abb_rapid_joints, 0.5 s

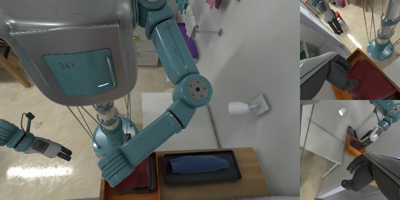R joints 9 57 -45 126 48 -44 -6, 303 -161 399, 5 7 -100, 53 84 9, 33, tips 15 23 124, 21 70 125, 4 70 125. L joints 72 18 -90 82 -101 75 144, 427 66 443, 8 46 -88, 16 87 47, 30, tips 15 -24 124, 21 -69 125, 4 -69 125. Torso joints 600. Base. Camera 506 102 1079, -48 19 -86, 24 97 8
T_ROB_R: MoveAbsJ [9.4,56.8,-45.4,125.5,47.9,-43.7,-5.9], vmax, fine, tool0;
T_ROB_R: g_MoveTo 32.7;
T_ROB_R: Set_thumb [15.1,22.8,124.3];
T_ROB_R: Set_index [21.1,70.5,124.9];
T_ROB_R: Set_middle [4.2,70.4,125.1];
T_ROB_L: MoveAbsJ [72.2,17.6,-89.9,82.1,-101.2,74.9,144.4], vmax, fine, tool0;
T_ROB_L: g_MoveTo 30.1;
T_ROB_L: Set_thumb [15.1,-24.1,124.4];
T_ROB_L: Set_index [21.0,-69.0,125.2];
T_ROB_L: Set_middle [4.0,-69.5,125.0];
Set_torso [600.4];
Set_base [0.0,0.0,0.0];

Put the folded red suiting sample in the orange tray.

T_ROB_R: g_MoveTo 32.6;
T_ROB_R: Set_thumb [15.1,22.4,124.0];
T_ROB_R: Set_middle [4.2,70.8,125.0];
T_ROB_L: MoveAbsJ [70.5,18.7,-87.5,82.7,-99.2,71.7,142.4], vmax, fine, tool0;
T_ROB_L: g_MoveTo 30.0;
T_ROB_L: Set_thumb [15.0,-23.4,124.6];
T_ROB_L: Set_index [21.1,-68.9,125.2];
T_ROB_L: Set_middle [4.2,-69.2,124.8];
